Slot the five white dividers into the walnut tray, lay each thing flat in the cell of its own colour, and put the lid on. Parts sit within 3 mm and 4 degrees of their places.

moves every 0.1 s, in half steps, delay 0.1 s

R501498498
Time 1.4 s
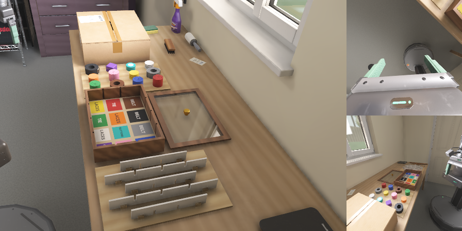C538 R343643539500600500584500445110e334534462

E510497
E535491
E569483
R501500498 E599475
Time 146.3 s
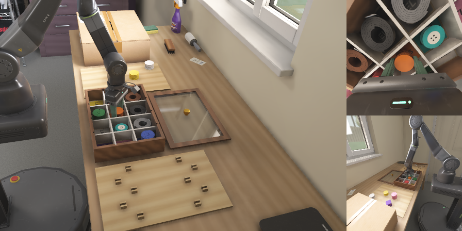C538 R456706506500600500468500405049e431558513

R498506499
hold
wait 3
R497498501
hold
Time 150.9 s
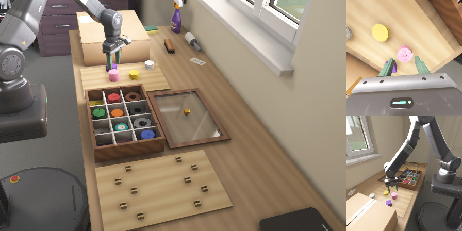C538 R441694586500600500457500410058e401560550

R497544497
R499530497
R499514497
hold
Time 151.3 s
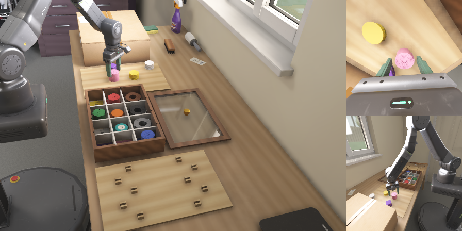C538 R440704586500600500457500410068e404566555

R499498497
hold
R499498497500500500477
hold
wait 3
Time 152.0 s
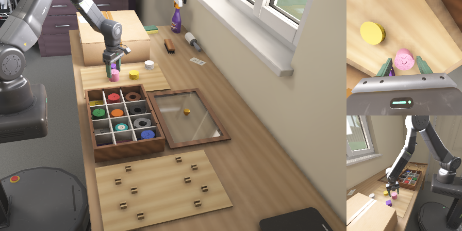C538 R440704585500600500457500410058e404566555

hold
hold
hold
R499496497
R499476497
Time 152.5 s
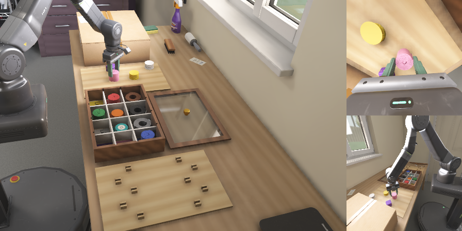C538 R440704585500600500457500410047e404566555

R501448498
R501416490
R505400474
R515414439
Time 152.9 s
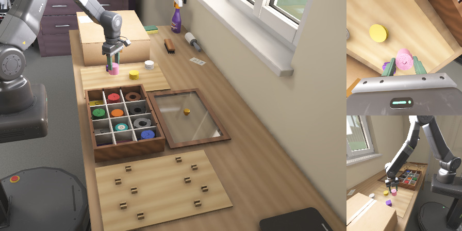C538 R441691584500600500457500410047e401559549

R525444405
R528472383
R530490377
R531498375
